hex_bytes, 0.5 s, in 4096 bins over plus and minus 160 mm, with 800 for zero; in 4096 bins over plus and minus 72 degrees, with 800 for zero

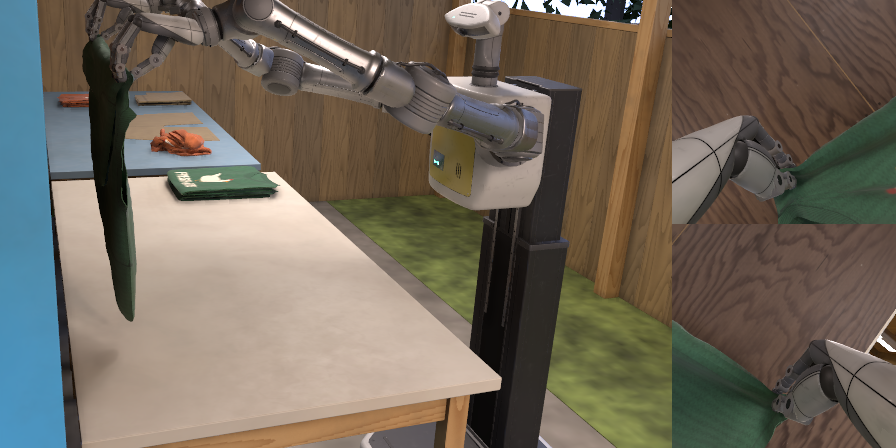R -557 197 1882, -55 81 -20, -76 -59 -28, 0, tips 17 40 135, 25 52 135, 3 51 134, -11 50 131. L -346 196 1313, -55 81 -20, 76 59 28, 0, tips 17 -39 135, 25 -54 136, 4 -52 135, -11 -51 131. Base. Camera 749, 2 32 95, 100 -5 0

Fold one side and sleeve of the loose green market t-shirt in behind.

7F76B18908117F57F8FFF8008008008008008008008008008008008008049528A07EF801800FFF800800800800800800800800800800800800800800800
